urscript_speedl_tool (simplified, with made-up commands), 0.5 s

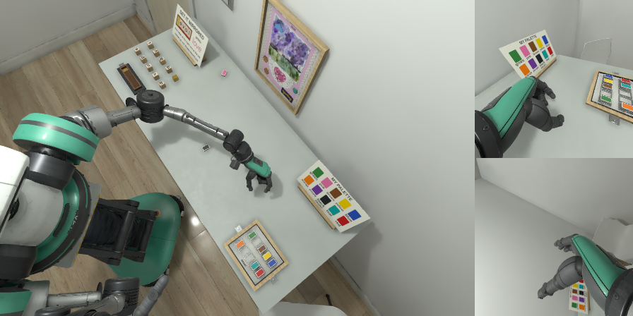R -69 446 -92, 79 -17 59, 61 13 -78, 96, tips 15 -12 123, 21 106 124, 4 106 125, -13 107 122, -28 104 102. L 107 934 222, -2 83 -56, -99 6 13, 26, tips 15 -19 124, 15 -75 125, 7 -43 74, -10 -40 66, -21 -39 59. Base. Camera 1004, 3 94 35, 100 -3 0

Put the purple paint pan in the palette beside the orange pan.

right: speedl(in_tool([0.000, 0.000, 0.000, 0.00, 0.00, 0.00]), a=5)
right: rq_move(0)
right: set_thumb([0.000, 0.000, 0.000])
right: set_index([0.000, 0.000, 0.000])
right: set_middle([0.000, 0.000, 0.000])
right: set_ring([0.000, 0.000, 0.000])
right: set_little([0.000, 0.000, 0.000])
left: speedl(in_tool([-0.124, -0.036, -0.039, -0.36, -0.20, 0.49]), a=5)
left: rq_move(186)
left: set_thumb([0.000, 0.000, 0.000])
left: set_index([0.000, 0.000, 0.000])
left: set_middle([0.000, 0.000, 0.000])
left: set_ring([0.000, 0.000, 0.000])
left: set_little([0.000, 0.000, 0.000])
set_base([0.000, 0.000, 0.000])
